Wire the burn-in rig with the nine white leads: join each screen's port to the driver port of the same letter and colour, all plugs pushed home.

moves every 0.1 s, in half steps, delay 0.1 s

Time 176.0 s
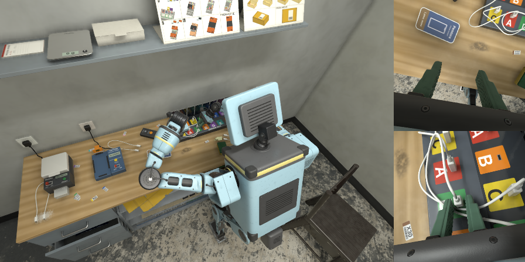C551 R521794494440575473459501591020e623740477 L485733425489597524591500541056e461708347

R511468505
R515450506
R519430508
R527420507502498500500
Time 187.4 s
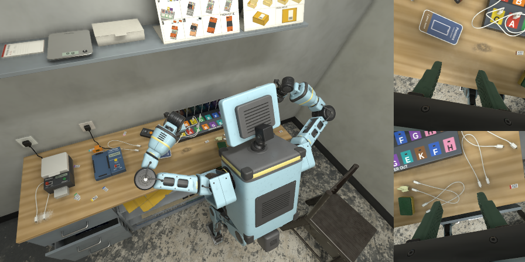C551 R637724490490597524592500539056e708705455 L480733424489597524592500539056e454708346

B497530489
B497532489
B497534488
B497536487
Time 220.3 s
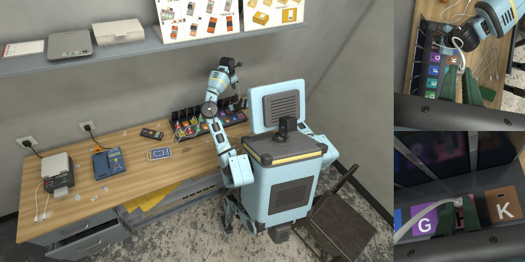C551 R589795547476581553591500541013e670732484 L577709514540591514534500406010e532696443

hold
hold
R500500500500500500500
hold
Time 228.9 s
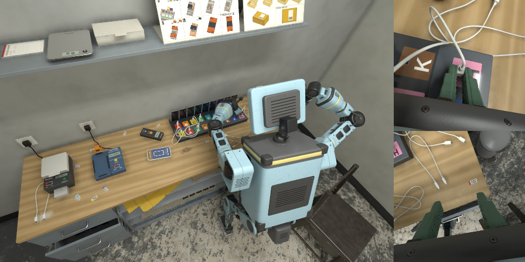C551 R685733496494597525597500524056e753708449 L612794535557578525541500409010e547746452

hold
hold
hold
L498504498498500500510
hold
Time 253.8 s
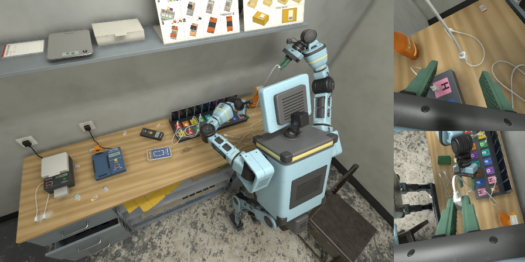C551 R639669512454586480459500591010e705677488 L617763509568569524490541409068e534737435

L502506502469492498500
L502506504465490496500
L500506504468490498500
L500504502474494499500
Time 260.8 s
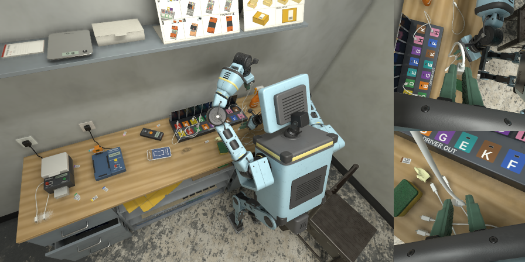C551 R602777484447581526544500590025e698719505 L588682482539591517540500408010e537681420

hold
R500500500500500500512
R502498500
R508494497498500498515
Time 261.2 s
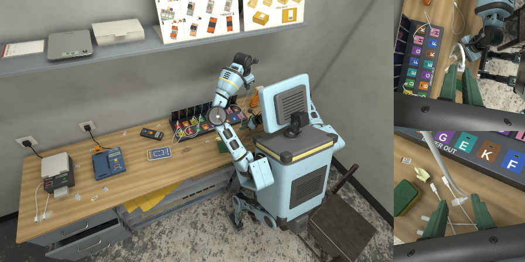C551 R602777484447581526544500590037e698719505 L588682482539591517540500408010e537681420

R513488494498500496500
R523482491497500494510
R531474488497500492500
R534470486495500493506
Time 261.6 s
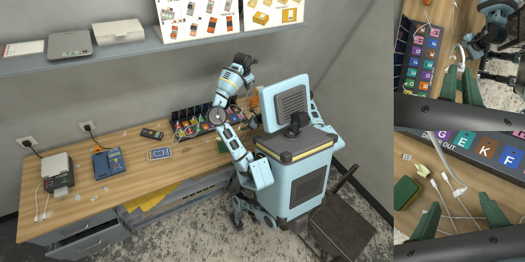C551 R606774482450583525544500590062e700717504 L588682482539591517540500408010e537681420

R534472486495500493500
R529476488497500492500
R521482493497500494500
R511490495
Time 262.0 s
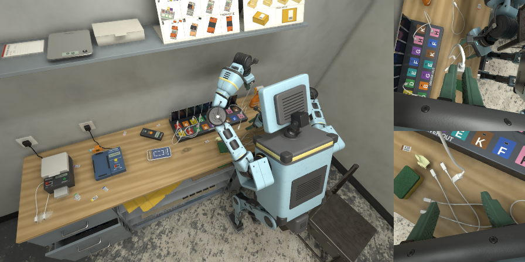C551 R613768479455586523545500590068e705712504 L588682482539591517540500408010e537681420

hold
R500500500500500500503
hold
hold
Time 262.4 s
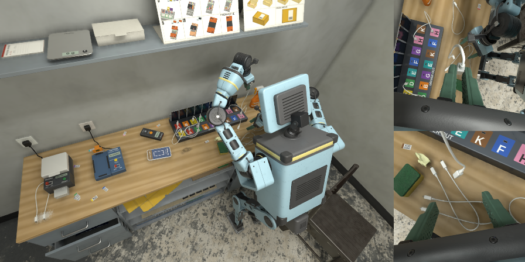C551 R613767479455587522544500590071e706711503 L588682482539591517540500408010e537681421

hold
hold
hold
hold
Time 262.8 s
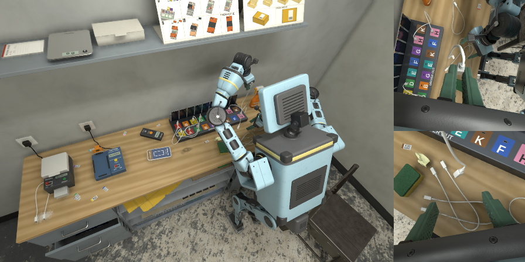C551 R613767479455587522545500590071e706711503 L588682482539591517540500408010e537681420

hold
hold
hold
hold
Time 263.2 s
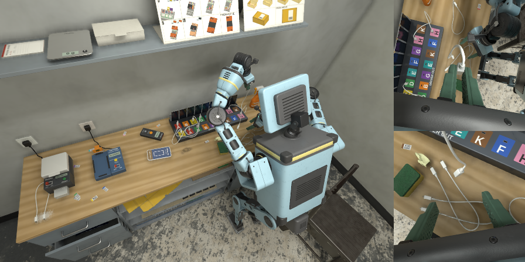C551 R613767479455587522545500590071e706711503 L588682482539591517540500408010e537681420

hold
hold
R498502502496498502500
R497504504493496505500
R495508507489492509500
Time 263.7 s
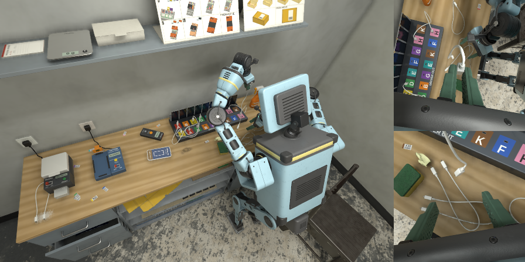C551 R613767479454587521544502590071e707712503 L588682482539591517540500408010e537681421

R493512507484488514500
R491516509480486517500
R489516511478486517500
R489516511478486519500e536534496
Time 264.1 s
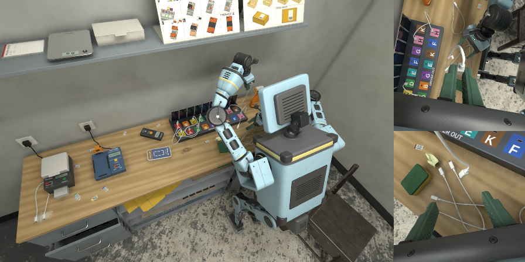C551 R612770481445583507536516592071e714719504 L588682482539591517540500408010e537681420

R489516511478486519497
R489514511480486521500
R490514513480486521500
R490514513480488521500
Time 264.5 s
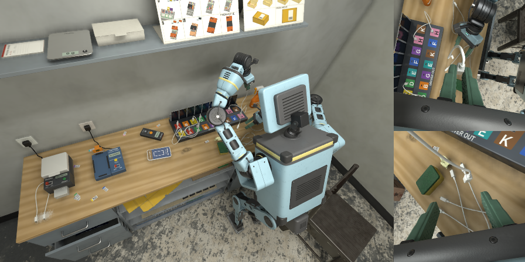C551 R609773483434574487522535591068e722727503 L588682482539591517540500408010e537681420

R491514509484490518500
R493510507490492513500
R497506506493494509500
R498502502497498504500
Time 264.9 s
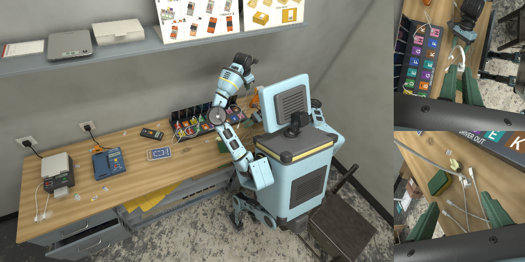C551 R607776485427563473509548587068e725736501 L588682482539591517540500408010e537681420

R500502500
hold
hold
R496506500500500500495
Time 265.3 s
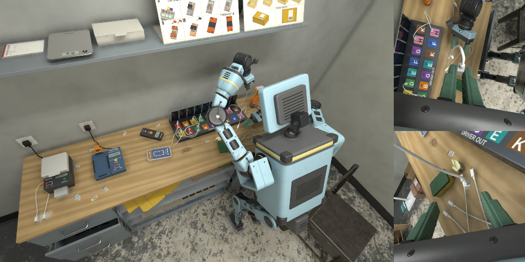C551 R607776485426561471507550586068e725738501 L588682482539591517540500408010e537681420

R490512499498500498481
R482522500498502496500
R476528501498504496488
R474524503
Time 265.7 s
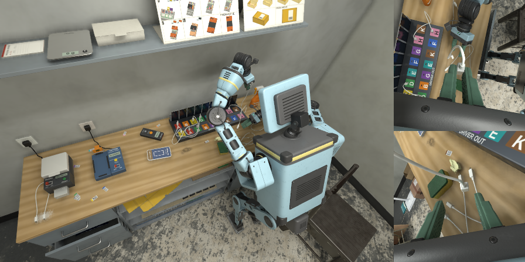C551 R604780486427562471509551586042e723739502 L588682482539591517540500408010e537681420

R476516505498502498492
R479508507
R479504507500500500497e478496505
R482500504
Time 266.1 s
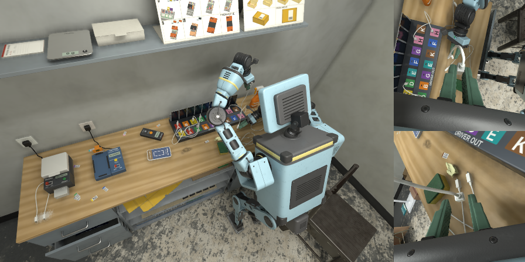C551 R599783487427562471510552585026e717741502 L588682482539591517540500408010e537681420

R488500503
hold
hold
R502500500500502500492
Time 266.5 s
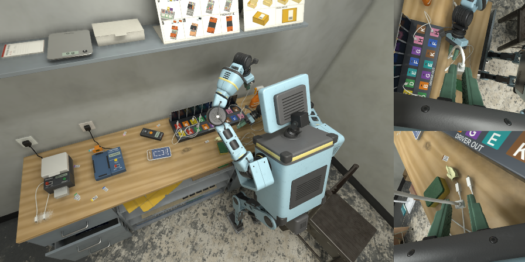C551 R597783487427562471510552585026e714740503 L588682482539591517540500408010e537681421

hold
R500500500
hold
R500500500500498500482
hold
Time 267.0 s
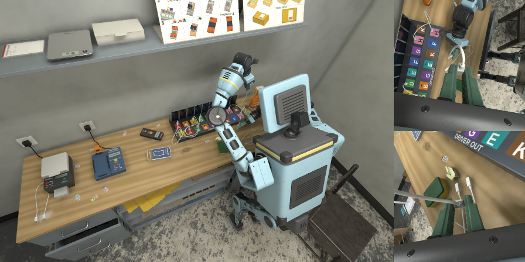C551 R597783487427562472511552585018e715740503 L588682482539591517540500408010e537681421

hold
hold
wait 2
B500502500
B500508500
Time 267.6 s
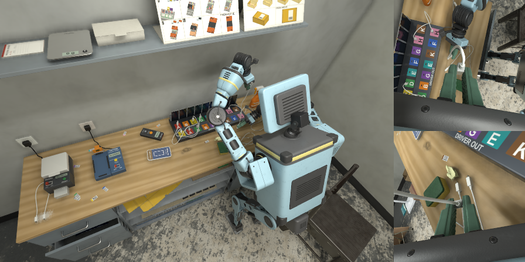C551 R597783487427562471510552585013e714740503 L588682482539591517540500408010e537681421

R498500500 B501516500
B501524500
B501528500
B502530500
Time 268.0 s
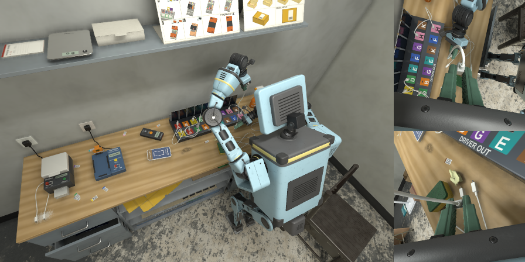C551 R590783484427562471510552585013e709740501 L581682479539591517540500408010e532681418

B502529500
B501525500
B501518500
B501510500
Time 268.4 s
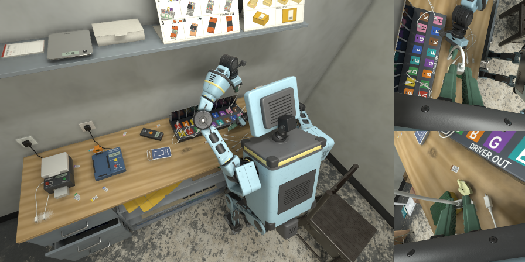C551 R578783480427562471510552585013e697740496 L569682474539590517540500408010e520681414

hold
L504500503
hold
hold
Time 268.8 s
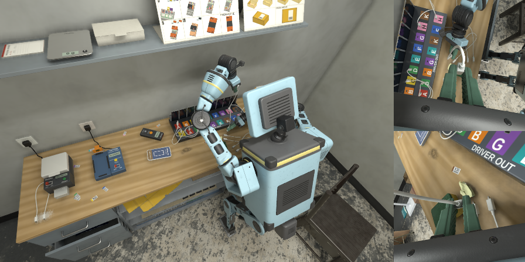C551 R577783480427562471510552585013e694740496 L569682474539591517540500408010e517681413

hold
hold
hold
R497494510501504496500 L497504504
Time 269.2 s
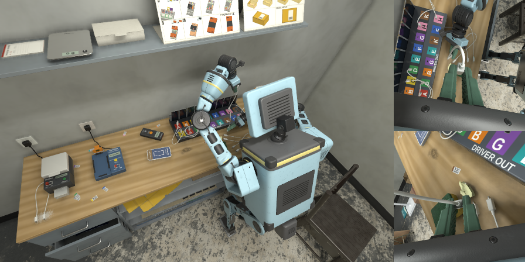C551 R577783480427562471510552585013e695740496 L568682474539591517540500408010e518681413

R491488525503510490500 L491510511
R483480544504516481500 L484518518
R478474563507524477500 L479526527
R472466580511532472500e442428505 L472532534
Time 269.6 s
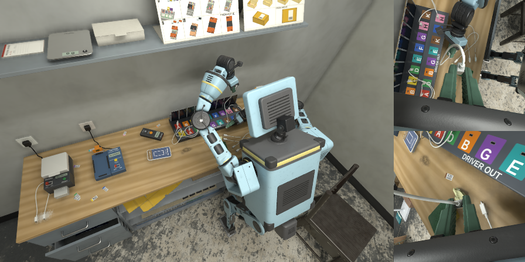C551 R575780487431570479523548585013e691736497 L566685477539591517540500408010e517683414

R467464593514540468500 L468538538
R464468601516544470500 L467540540
R462480601517546472500 L467540542
R462494599519546475500e407458481 L469536540
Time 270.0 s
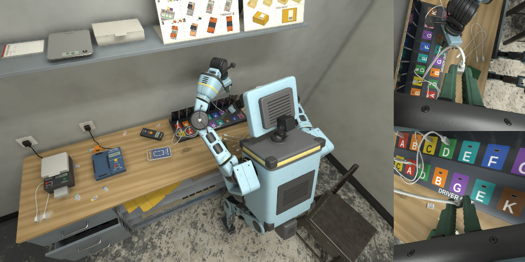C551 R568773508446584506557531576012e677721497 L559693486539590517540500408010e516687417

R462512595524546479500e398470474 L469538540
R466532585524546483500 L469538540
R470546570525542487500 L471536540
R480562551521534489500 L472536536
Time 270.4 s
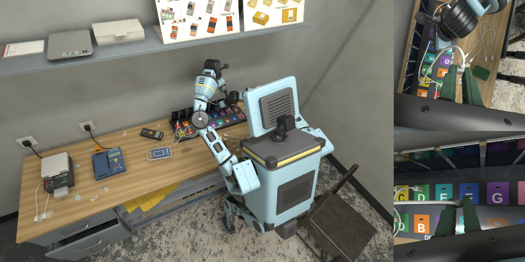C551 R560776528467587535583509555012e656715492 L553701495539591517540500408010e517692421

R486562532517524494500 L477528529
R494554517512514497500 L485520522
R499540506506506499500 L490512513
R500526502 L495504507
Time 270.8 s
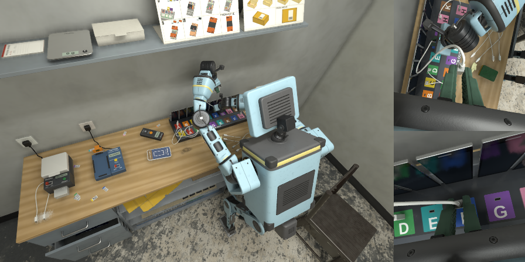C551 R558788534477584550591500541012e643722488 L548707501539591517540500408010e519695424

R500516498
R500508498
hold
hold
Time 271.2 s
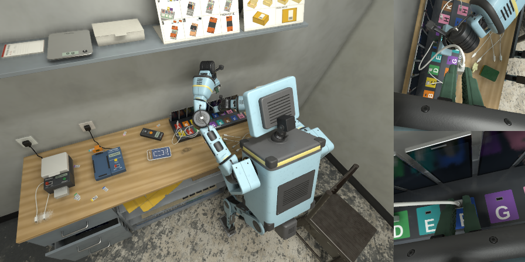C551 R558791534477584550591500541012e642725487 L548708501539591517540500408010e520695425

hold
R500506502498502498500
R502512504496502497500
R502516502
R502514502
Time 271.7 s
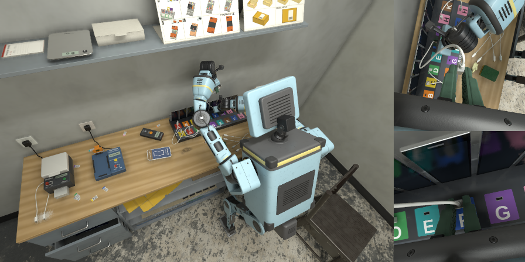C551 R558792535479585549591500540012e642726487 L548708501539591517540500408010e519695425

R503508496e500496502
R505510491e502494504 L500502500
R501510492 Le500494496
R496508497
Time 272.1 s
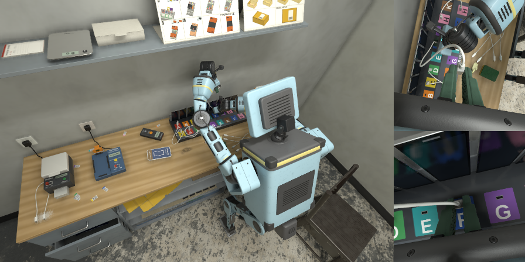C551 R558793534478584549591500541013e642726487 L548708501539591517540500408010e520696425

R494510497
R494514497
R500520500
R506530501
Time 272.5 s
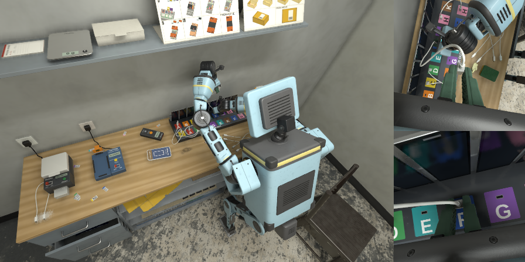C551 R558793534480585549592499540012e641726487 L548708501539591517540500408010e520695424

R506544501
R502556500
R502554500
hold
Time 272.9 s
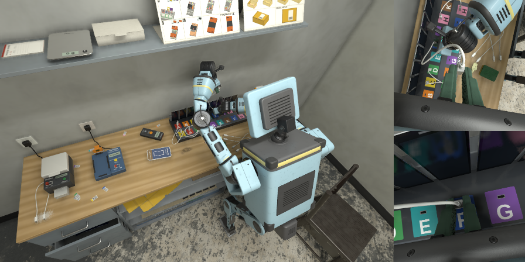C551 R558795534478583551591500541013e642727487 L548707500539591517540500408010e519695424

hold
hold
R502554502
R502556502
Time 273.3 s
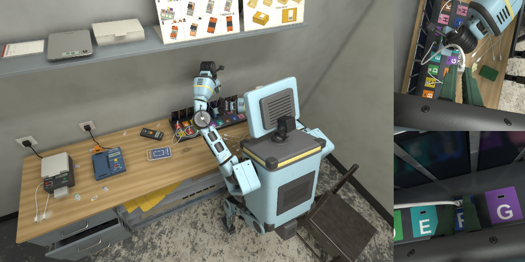C551 R558795534478583551591500541013e641727487 L548707500539591517540500408010e519695424

hold
hold
R502530500
R500506500
R500500500
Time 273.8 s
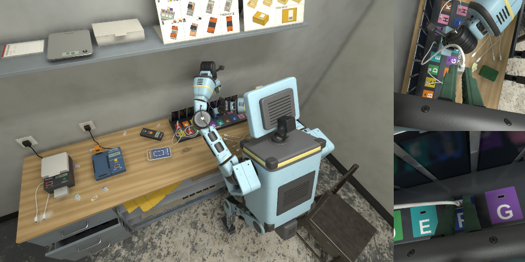C551 R558795534478583551591499541013e642727487 L548708500539591517540500408010e519695424

hold
hold
hold
R500500500498500500510
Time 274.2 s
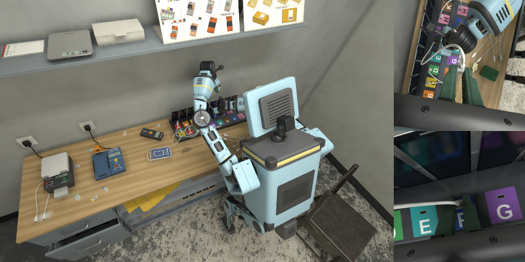C551 R558795534479585549591499541013e641727487 L548708501539591517540500408010e520695424

R500500500498500500508
hold
hold
hold
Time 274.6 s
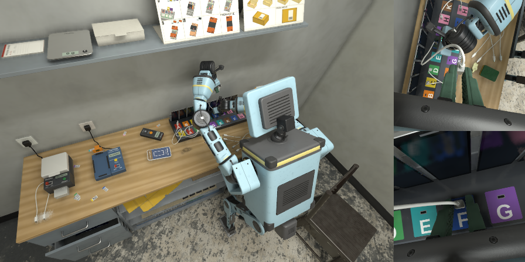C551 R558795534479585548591500541021e641727487 L548708501539591517540500408010e520694424

hold
R502496498500500500503
R503490494500500500506e502482502
R506474485e511470505
R511458474
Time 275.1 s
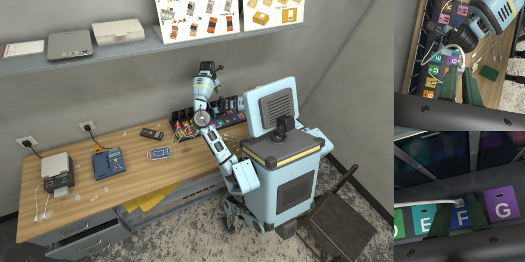C551 R559793533479585548591500540027e642725487 L548708501539591517540500408010e519695424

R520440465
R529430460
R543430458e550438514 L502502502
R557434459e564438512 L504502503
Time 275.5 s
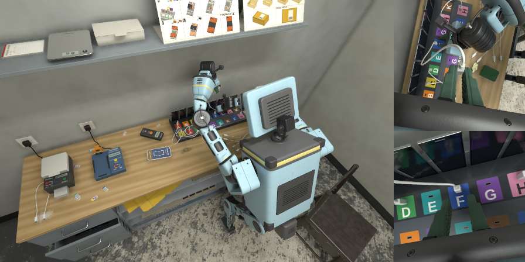C551 R564779525479585549591500541027e649716490 L548708501539591517540500408010e519695424

R572444463e576446513 L513506508502498500500
R585454467498500498503e586454511 L522512515
R589454473e588458507 L531516524504498498500
R594460476496500499504e591464503 L540522529506498497500
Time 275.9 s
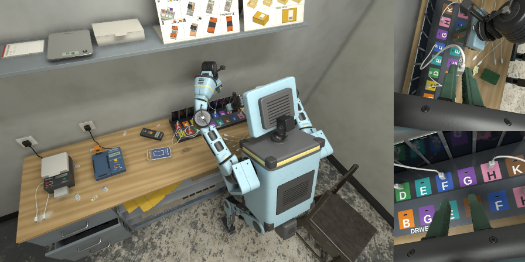C551 R580767517479585548591500541030e665703492 L551709504539590518541501409010e520695425

R597462482492500497500 L544524533508498497500
R599460488491500495503 L547524534508498497500
R599462490489502495500 L547526534506498497500
R598462492489502495504 L547524534508498497500
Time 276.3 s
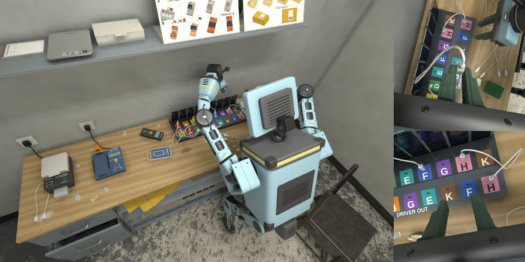C551 R601758513481588544591500541037e686697492 L561715511541588523542504409010e523698429

R600462492489500493500e594488478 L547526536507498495500
R600462492489500493504e593490472 L551530536507498495500
R600462492489500495500e591506472 L553536536508496497500
R600462492489500495504e590524475 L557546537508496497500
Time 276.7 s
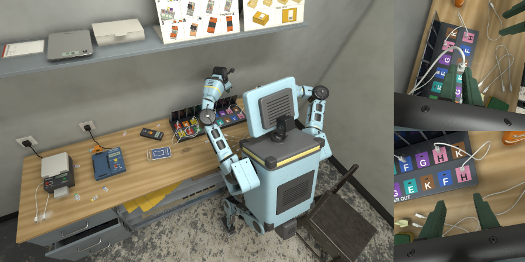C551 R622750511484591537592500540045e706695487 L572721518543586529544508410010e528702433

R600462494489500495500e583532473 L563556540509496495500
R600464494489502495504e579538472 L568566542511496493500
R600462494489502495500 L572570541511496493500
R598464492489500493500 L572570541511496495500e531536520
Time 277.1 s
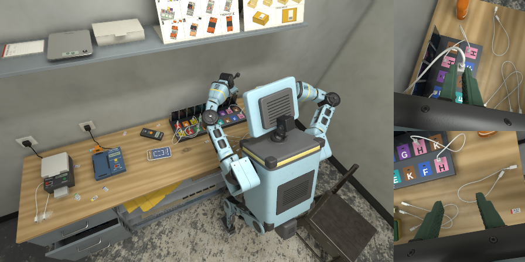C551 R644741509486594531592501540053e725701481 L586734527545582536547512413010e533709438

R586466493491500495500 L570572542511494495500e535534520
R572472495492500497503 L563574538511496493500
R552482496494500497500 L550582528
R532488498 L534586516501500496500
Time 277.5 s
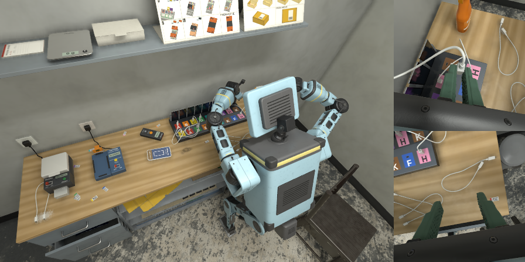C551 R662735507489596524592501540056e737706473 L601750535548577543550516415010e541718443

R514494498498500498500 L514592502496502497500
R504498500 L497598492492506497500
L486594482488510498500e498548498
L479588474484510498500e496542497
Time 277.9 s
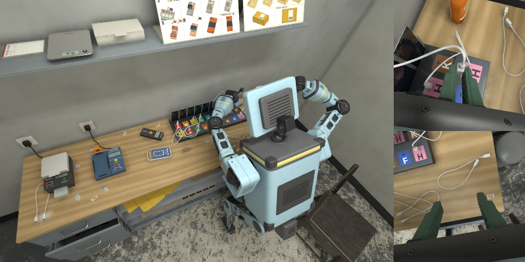C551 R665733507489597523592501540056e740707471 L604771535551577538548512413010e544730444

L477574475486510498500e496536497
L481558476488508498500
L486542482492506499500
L491532489494504499500
